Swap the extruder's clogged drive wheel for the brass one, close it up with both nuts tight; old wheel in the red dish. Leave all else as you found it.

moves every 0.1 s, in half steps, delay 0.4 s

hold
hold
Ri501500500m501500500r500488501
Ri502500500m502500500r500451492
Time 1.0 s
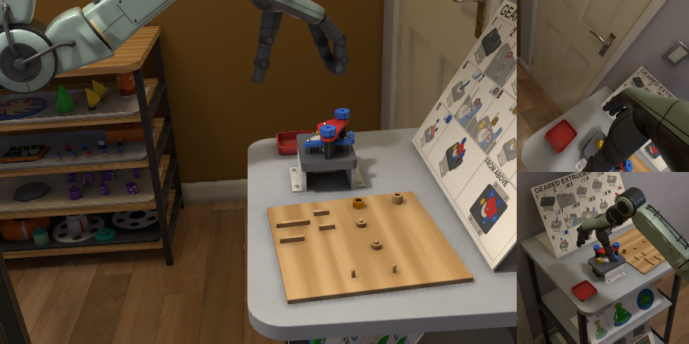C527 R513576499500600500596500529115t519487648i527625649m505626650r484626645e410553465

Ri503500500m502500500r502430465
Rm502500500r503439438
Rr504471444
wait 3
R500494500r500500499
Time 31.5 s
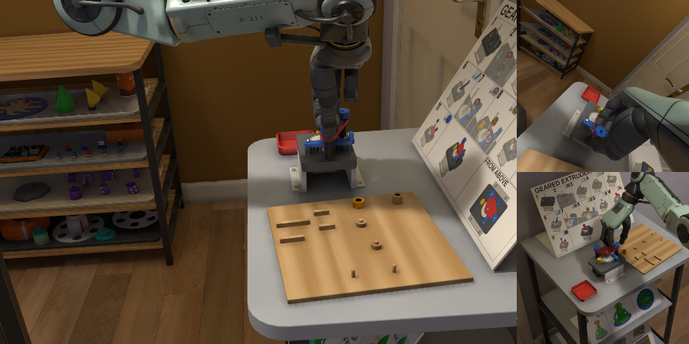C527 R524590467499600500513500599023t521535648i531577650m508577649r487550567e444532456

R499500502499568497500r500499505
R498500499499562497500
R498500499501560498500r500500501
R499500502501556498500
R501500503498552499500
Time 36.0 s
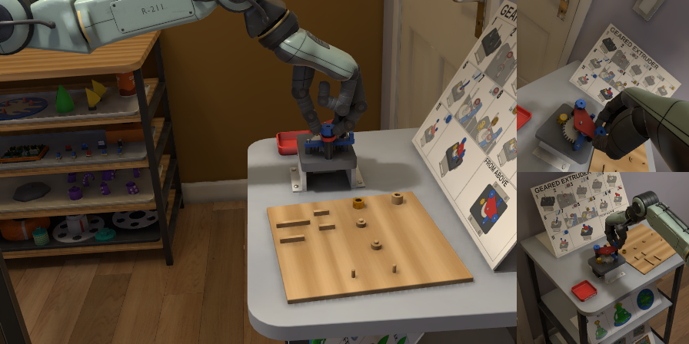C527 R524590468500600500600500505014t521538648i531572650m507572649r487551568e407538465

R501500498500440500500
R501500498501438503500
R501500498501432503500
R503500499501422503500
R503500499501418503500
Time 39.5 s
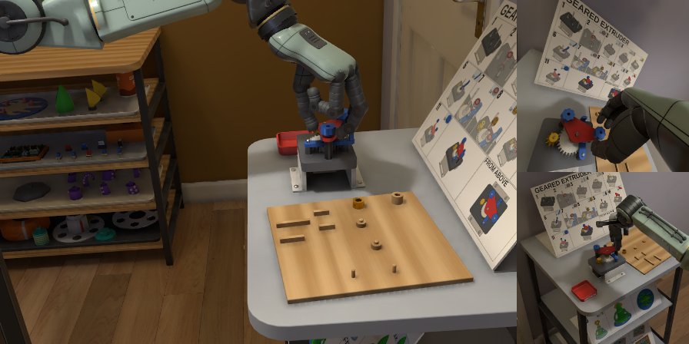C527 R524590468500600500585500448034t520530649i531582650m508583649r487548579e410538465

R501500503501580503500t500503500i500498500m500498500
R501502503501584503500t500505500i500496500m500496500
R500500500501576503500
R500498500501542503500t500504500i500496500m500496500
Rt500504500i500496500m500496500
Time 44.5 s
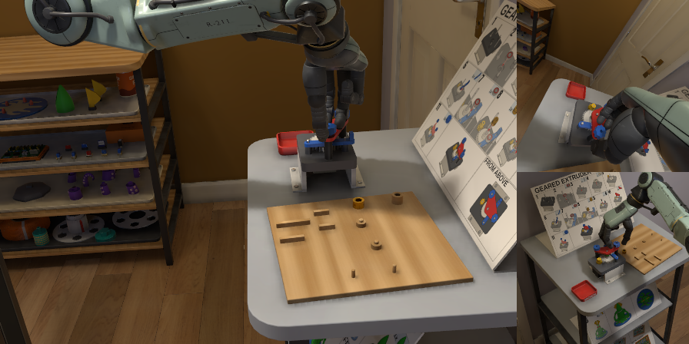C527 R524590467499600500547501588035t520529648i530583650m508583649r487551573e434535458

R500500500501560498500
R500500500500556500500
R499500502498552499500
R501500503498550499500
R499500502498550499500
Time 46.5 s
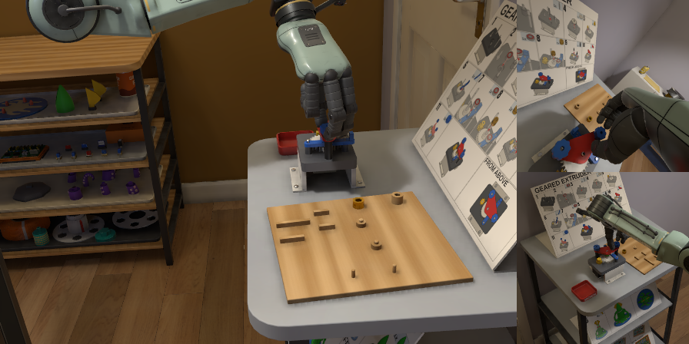C527 R524590468501600500525500403032t519530648i531582650m508581650r487548580e427537470

Rt500503500i500496500m500494499
R500500500499496502500t500499500i500496500m500500499
R500502500499466502500i500496500
R499502502500430500500i500495500
R497498501501416498500t500506499i499498499m500497499
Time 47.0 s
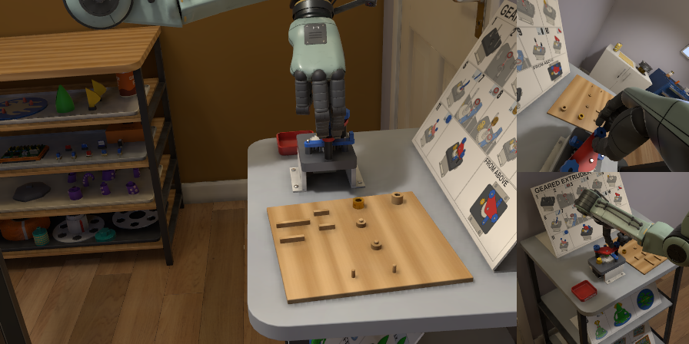C527 R524590468501600500493500400021t520535649i531576650m508575650r487548580e439533474

R496498500501418498500t502520495i498492497m499490497r500500497
R498500499501422498500t503533488i497485493m499484493r500500496
R500500500501428498500t503535485i497481492m499484492
R500498500501436498500t503535486i497480493m499484493r500500496
R501498498501440498500i497481493
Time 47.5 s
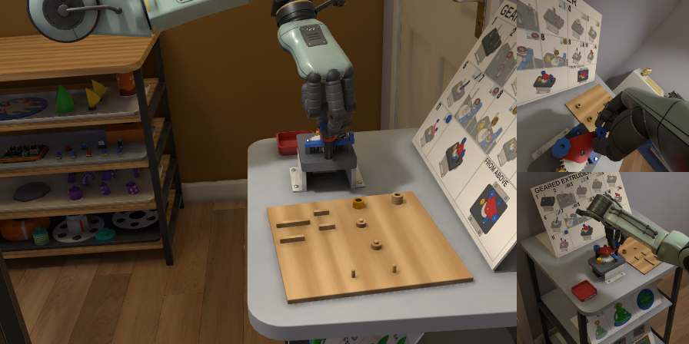C527 R524590468499600500543500410019t520535648i531573650m508574649r487548580e427537470

R501498498501442498500t502534486r500500497
R500498500501446498500r500501497
R501500498501448498500
R501500498501448498500r500501497
R501498498501450498500
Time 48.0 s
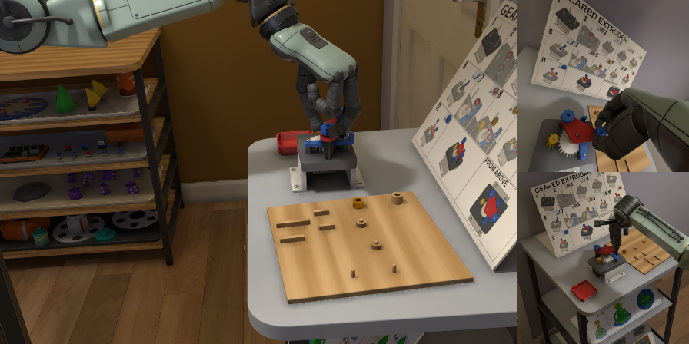C527 R524590468499600500589501454014t521538648i531572650m507571649r487548574e411538465

R501500498500450500500r500501497
R501500498500450500500
R501498498500450500500
R501500498502450501500r500501499
R501500498502444501500
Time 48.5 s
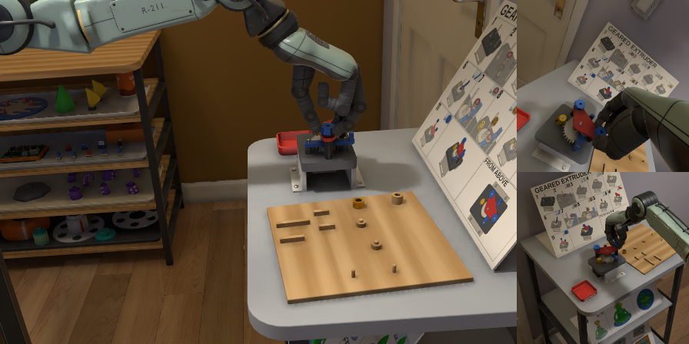C527 R524590468500600500600500502014t521538648i532572650m507571649r487550570e407538465

R501500498500438500500
R503500499499436502500
R503500499501432503500
R503500499501426503500t501534486
R503500499501420503500
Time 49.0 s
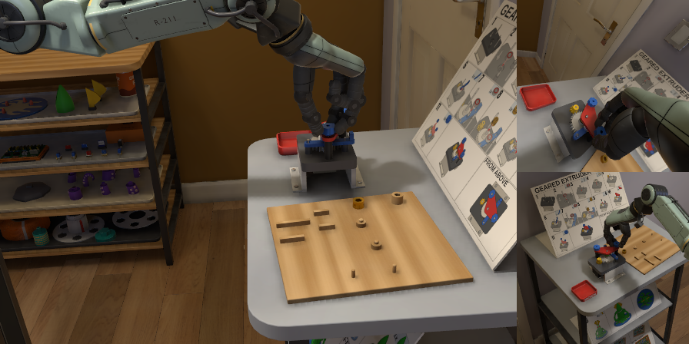C527 R524590468501600500586499552014t521538648i532572650m507571649r487551567e414538464

R503500499501414503500
R503500499499408502500
R503500499499416502500t500518495i498490497m500492497
R503500499500434504500t500499500i500499500m500499500
R503498499500458504500i500501500m500501500
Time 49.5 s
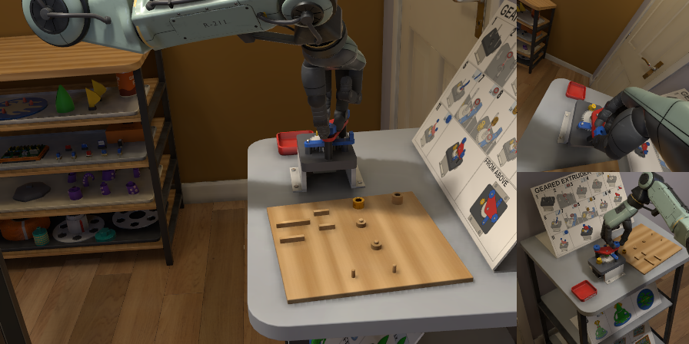C527 R524590468501600500531500595014t521538648i532572650m507571649r487551567e433535459

R500498500499482502500
R498500499499518502500t499500499i499500499m500501499
R498500499499558502500t499499500
R498500499500584500500t499496500i500504500m500505500r500500501
R497498501500592500500t499492500i499509499m500510500r500498506
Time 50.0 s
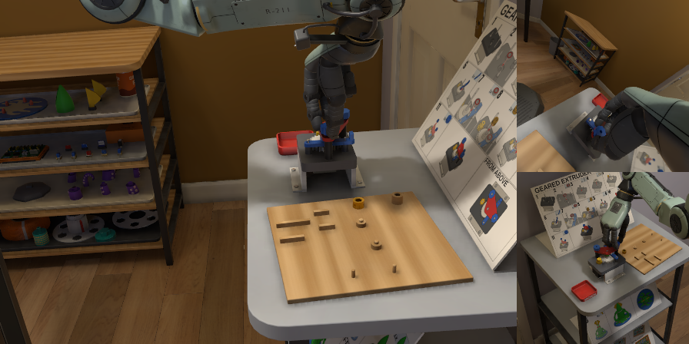C527 R524590468501600501472500596018t522536648i532574650m507573650r487551567e453528456

R497500501500590500500i499510499m501509500r500499506
R497502501500584500500t499497500i499506500m501505500r500499506
R497502501498580499500i500501501r500499506
R499500502499574497500i500498501r500499506
R499500502499566497500r500499504
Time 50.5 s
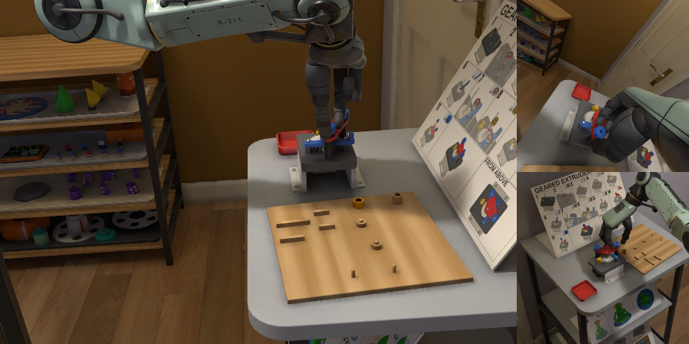C527 R524589467499600500535500594030t520531648i531580649m507580649r487550571e438534457

R497500501498560499500i500499500
R499500502498558499500
R499502502501556498500
R499502502501552498500
R500502500498550499500r500500501
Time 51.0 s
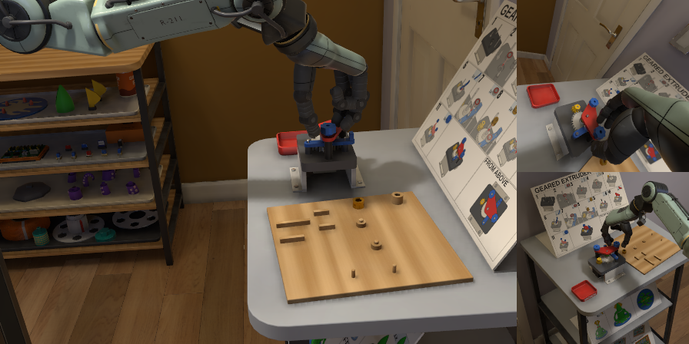C527 R524590468500600500585500553035t519529648i531583650m508583649r487549579e417538463

R500500500497550501500
R499500502498552499500
R499500502500552500500
R499502502500550500500
R502500501500552500500
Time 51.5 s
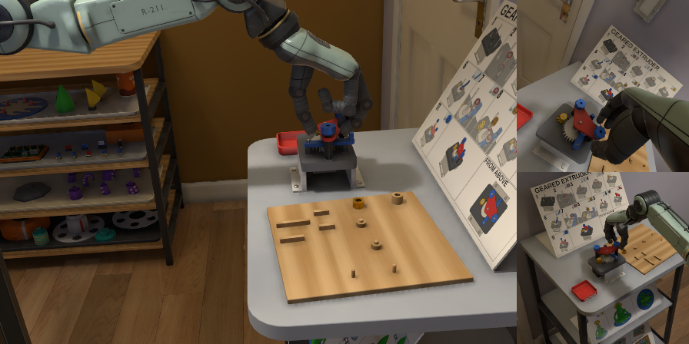C527 R524590467500600500600500498034t519529648i531582650m508583649r487548580e408538465

R502500501499556502500
R502500501499560502500
R502502501499562502500
R499502502499568502500
R499500502499574502500
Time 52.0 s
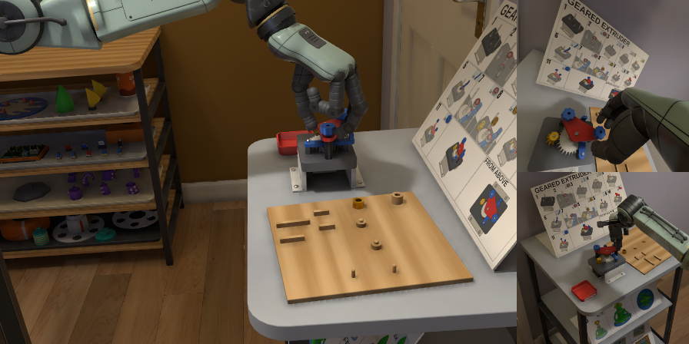C527 R524589468501600501586500449034t519529648i531582650m508583649r487549580e409538465

R502500501501578503500t500502501i500496500m500498501
R502500501501584503500t500504501i500494500m500496501
R502500501499578502500t500504500m500496500
R502500501499546502500t500506500i500494500m500495500
Rt500506500i500494500m500495500
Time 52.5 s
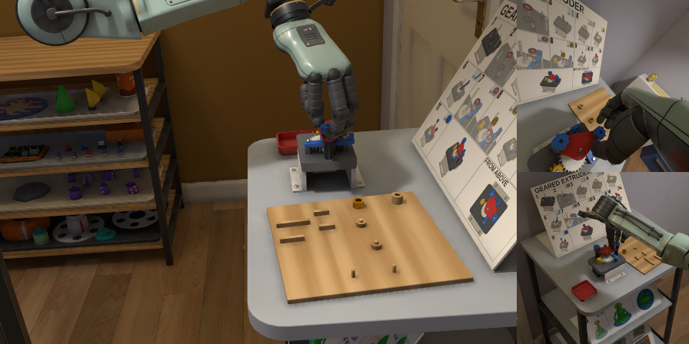C527 R524590468501600500537500407034t519529648i531582650m508583649r487549580e423537469

R496498498501502503500t500505500i500494500m500495500
R498498499501500503500t500500499i500494500m500495500
Rt500500499i500499499m500495499
R499502502502490501500t500503499i499497499m500499500
R499502502502456501500t501519495i498491497m500494497r500500498
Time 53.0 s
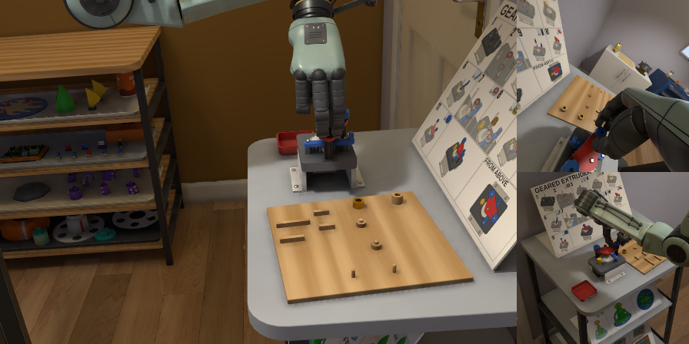C527 R524590468501600499493500400020t520536649i531573650m508576650r487549580e439533474

R497500501500424500500t502530490i497485495m500489495r500500496
R497500501499416497500t504539484i496480492m499483492
R498500499501418498500m499483492r500500496
R496500498500422500500r500500497
R496500498501430498500i497479492r500500497
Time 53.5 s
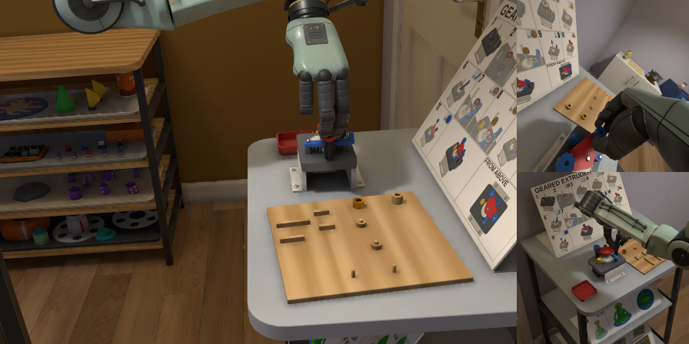C527 R524590468499600500515501401016t520537649i531571650m508573650r487549579e435534473

R497500496501434498500r500500497
R497500496501438498500
R499500497501444498500t503537485i496480492r500501497
R499500497501448498500
R499500497501448498500r500501497
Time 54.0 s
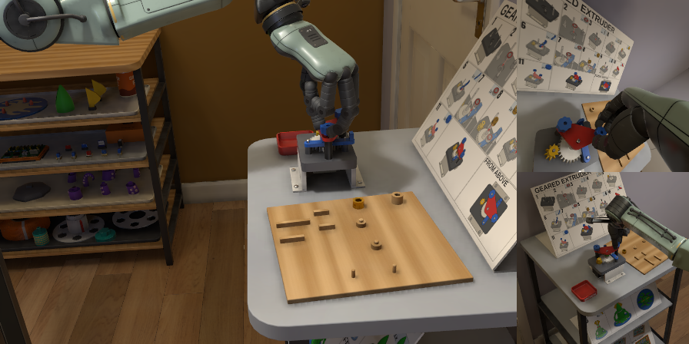C527 R524590468499600500578501437014t521538648i531571650m508573649r487549573e415538466

R499500497500448500500
R499500497500448500500r500501498
R499500497500448500500
R499500497500450500500t501526491i497486495m500488495
R500500496500450500500t500508498i499496499m500496499
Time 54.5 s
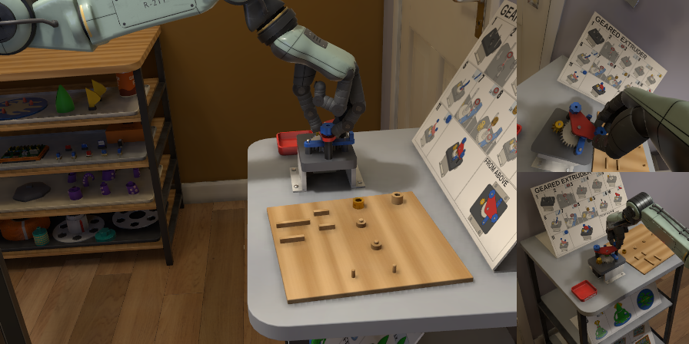C527 R524590468500600500598500480014t521538649i531571650m508573649r487550570e407538464

R500500496500456500500t500499500i500501500m500501500r500499501
R499500497502474501500
R499500497502496501500i500500499
R500500500500524500500t499500500i500500499m500501500
R500500500500544500500t499497500i499502500m500503500
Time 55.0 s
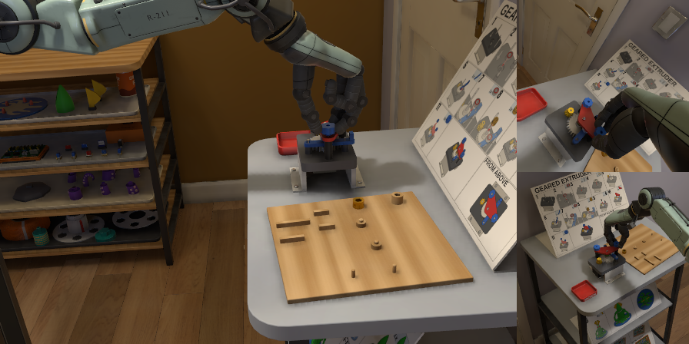C527 R524590468500600500594500533016t521538649i532572651m508573650r487551568e411538464

R500500500500550500500t499494499i499508499m500508499r500499504
R500500500500552500500t499491499i499511499m500509499r500499507
R500500500498552499500t499495500m500506500r500499507
R500500500498550499500i500503500m500501500r500500506
R499500502500550500500i500499501m500499501r500500504
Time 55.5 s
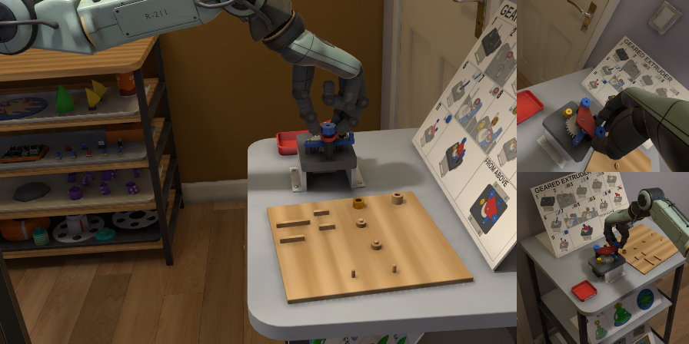C527 R523590468500600500598500518022t521535649i532575651m508577650r487550569e410538464

R499500502500552500500t500501500r500500503
R502500501500554500500
R502500501500554500500
R501500503500558500500
R501500503499566502500
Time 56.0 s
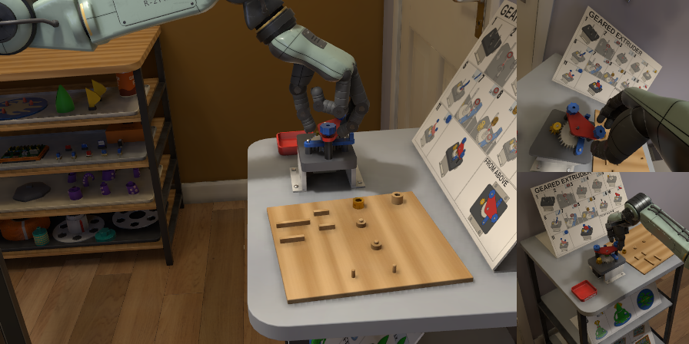C527 R523590468500600500595500469036t520529649i531584650m508583650r487548578e407538464

R502500501499570502500t500502500i500496500m500497500
R502500501499576502500t500505500i500493500m500494500
R502500501501576503500
R502500501501550503500t500505500i500493500m500494500
R500500500499518502500t500504500i500493500m500494500
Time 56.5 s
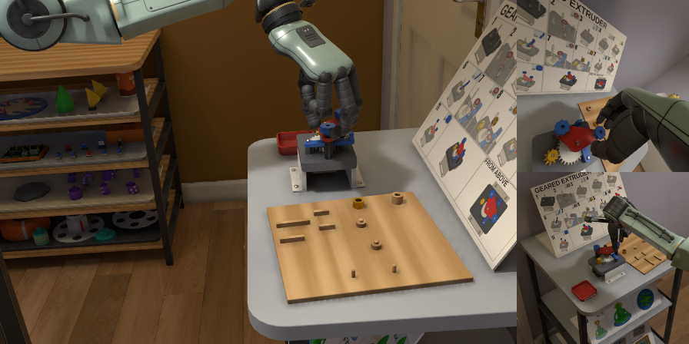C527 R523590468501600500562500421035t520529649i531583650m508583650r487548579e416538466

Rt500504500i500493500m500494500
Rt500499500i500493499m500494499
Rt501512497i498493497m500494497r500500499
Rt502526491i497487495m499489494r500500497
R499502502502484501500t503533488i497485494m499487493r500500496
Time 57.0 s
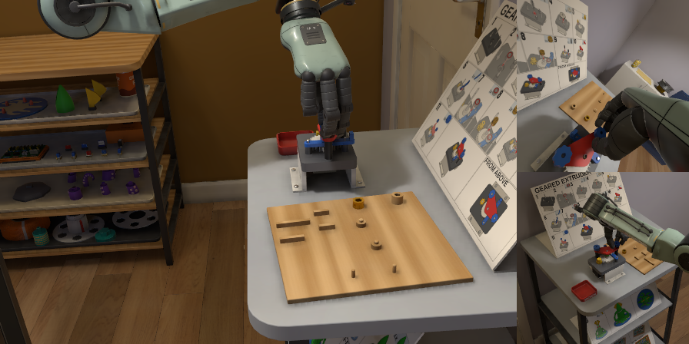C527 R524590468501600499521499402019t520535649i531573651m508574651r487548579e430536471

R497500501502450501500t502527490i498487495m500489494
R497498501500428500500t502521493i498489496m500491496r500500497
R498500499500424500500t501519494i497490496m500492496r500500497
R498500499500428500500t500517495r500500497
R498500499501434498500t500516495i498490497m500492497r500501497
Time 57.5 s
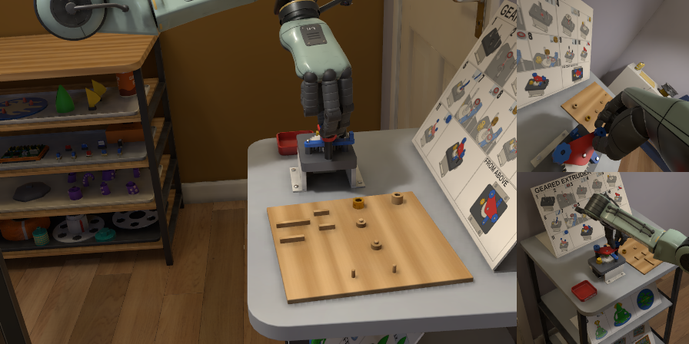C527 R524590468500600500531500405015t520537648i531570650m507572649r487548576e429536471

R498500499501440498500t500515496i498490497m500493497r500501497
R496500498501444498500i498491497r500501497
R498500499501446498500t499514496r500501497
R498500499500446500500
R498500499500448500500r500501498
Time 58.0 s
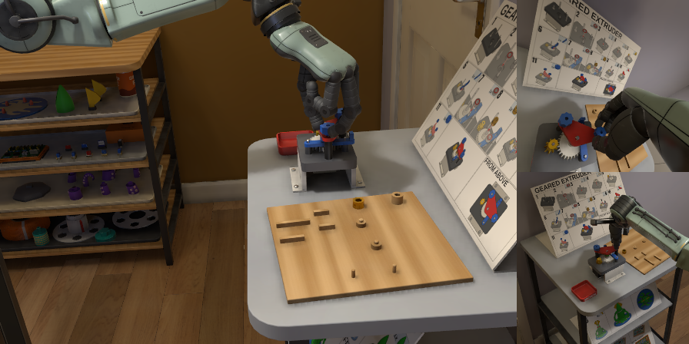C527 R524590468499600500584501446016t521537648i531571650m508572649r487549572e413538465

R498500499501450498500m500493497r500502499
R499500497503450499500
R499500497502448501500
R499500497500448500500
R499500497500454500500
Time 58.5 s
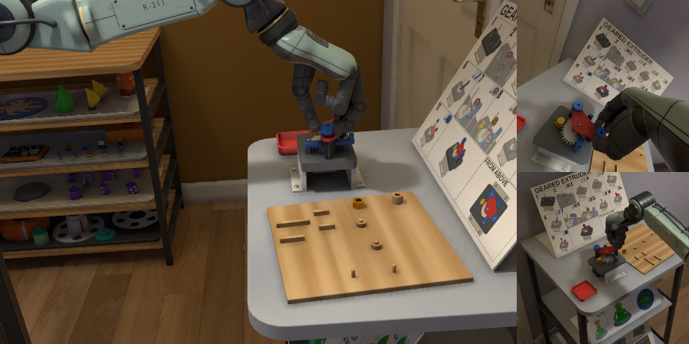C527 R524590468500600499600500495016t520537648i531572650m508573650r487551568e407538464

R499500497502474501500
hold
hold
R498490499
R499482497
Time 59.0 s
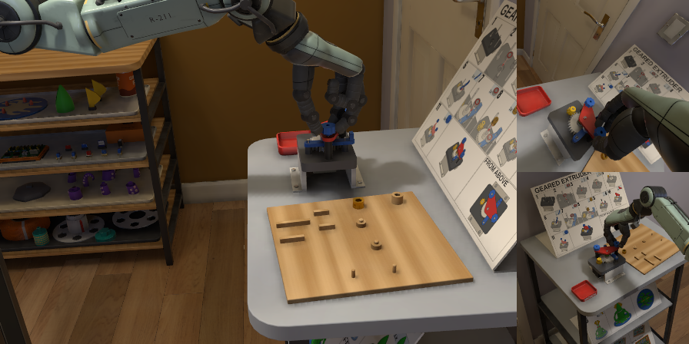C527 R524590468501600500592500539016t520537648i531572650m508573650r487552568e412538464

R503482495499504502500
R506486492499510502500
R514502485500518500500
R521518475500526500500
R525526468500532500500
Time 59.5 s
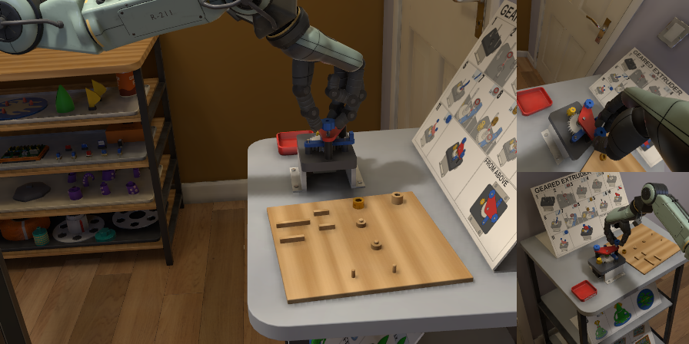C527 R523587467500600500592500540016t519537648i531571650m508573650r487552568e413538464

R526528466498534499500
R526528466498536499500
R525528468498536499500
R525528468499534497500
R526528466499534497500
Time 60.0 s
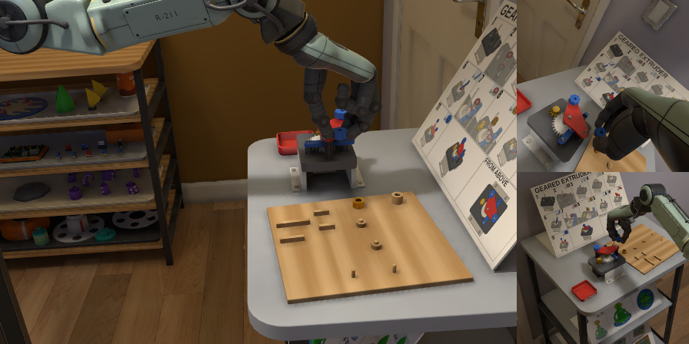C527 R528590461500600500598500518016t519537648i531571650m508573650r487552568e415538464

R526528466498536499500
R526528466500536500500t502514496i499492497
R526528466500534500500
R526528466498534499500
R525526468498534499500
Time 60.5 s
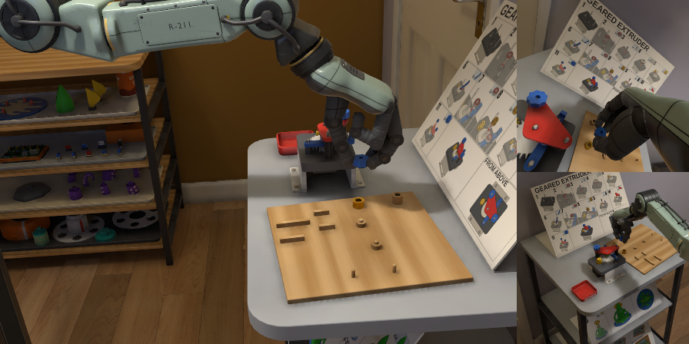C527 R535598451500600500599500484016t519537648i531571650m508573650r487552568e419538463

R523526471498532499500
R517530479498522499500
R507536490498510499500
R502532496498504499500
R500524500t501510497i499494498m500495498
